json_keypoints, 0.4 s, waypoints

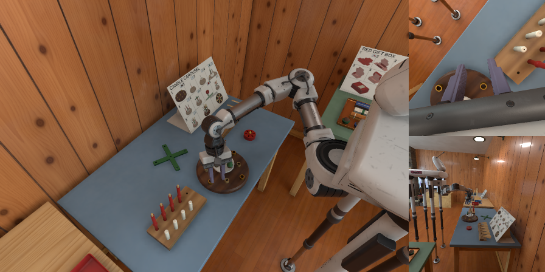R 572 86 211, -25 19 -95, 59 81 0, 34. Base. Camera 310 548 990, 40 -57 -72, -82 -58 0
{"arm": {"points": [602.2, 63.7, 324.9, 556.3, 64.0, 210.7, 588.5, 107.8, 210.9]}, "base": [0.0, 0.0, 0.000]}

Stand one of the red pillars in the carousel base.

{"arm": {"points": [648.6, 148.0, 338.3, 637.5, 120.4, 218.9, 632.6, 174.4, 219.3]}, "base": [-0.1, 0.0, 0.000]}
